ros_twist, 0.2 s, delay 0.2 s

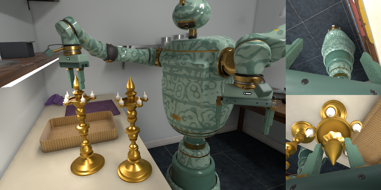R 581 -118 368, -1 0 -100, 45 -89 0, 41. L 257 365 284, -1 0 -100, 57 -82 0, 110. Base. Camera 741 592 523, -53 -80 -28, -83 56 -3

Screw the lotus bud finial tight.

right_twist: {linear: {x: -0.001, y: 0.000, z: 0.001}, angular: {x: -0.02, y: 0.01, z: 0.40}}
right_gripper: {position: 0.041}
left_twist: {linear: {x: 0.000, y: 0.000, z: 0.000}, angular: {x: 0.00, y: 0.00, z: 0.00}}
left_gripper: {position: 0.110}
cmd_vel: {linear: {x: 0.000, y: 0.000}, angular: {z: 0.00}}
